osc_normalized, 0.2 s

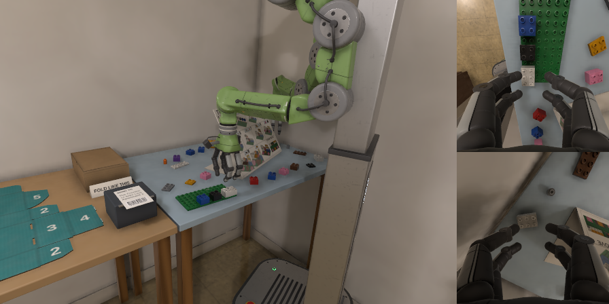R 333 -456 86, -1 1 -100, -38 93 1, 41, tips 19 -29 146, 18 29 147, -18 29 147, -18 -29 147. L 245 195 81, 1 0 -100, 91 -41 1, 36, tips 19 26 147, 18 -26 146, -18 -26 147, -18 26 147. Base. Camera -203 920 467, 49 -80 -34, -85 -53 3

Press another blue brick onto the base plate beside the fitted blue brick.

[0.296, -0.058, -0.002, 0.000, 0.000, 0.000, 0.35, 0.000, 0.000, 0.000, 0.000, 0.000, 0.000, 0.000, 0.000, 0.000, 0.000, 0.000, 0.000, 0.041, 0.004, 0.031, 0.000, 0.000, 0.000, 0.43, 0.000, 0.000, 0.000, 0.000, 0.000, 0.000, 0.000, 0.000, 0.000, 0.000, 0.000, 0.000, 0.000, 0.000, 0.000]
